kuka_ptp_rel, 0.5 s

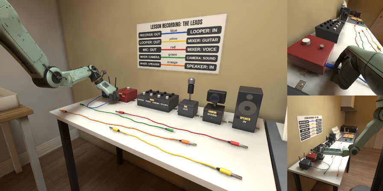R joints -5 26 67 -37 -88 120, 698 -82 17, 38 -3 -93, -29 -95 -9, 0, tips 22 44 128, 25 65 130, 8 53 78, -13 50 69. Torso joints 667. Base. Camera -220 -632 375, 90 32 -30, 33 -94 -1

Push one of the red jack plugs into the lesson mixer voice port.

PTP_REL {A1 -0.25, A2 -2.22, A3 6.25, A4 0.00, A5 -2.98, A6 -2.47}
GRIP(21.8)
SET_thumb({thumb_x -1.9, thumb_y -28.4, thumb_z 7.4})
SET_index({index_x -4.8, index_y 29.2, index_z 8.1})
SET_middle({middle_x -1.0, middle_y 0.2, middle_z 10.6})
SET_ring({ring_x 0.0, ring_y -1.6, ring_z 9.0})
SET_base({forward 0.4, left 0.0, turn_left -0.03})
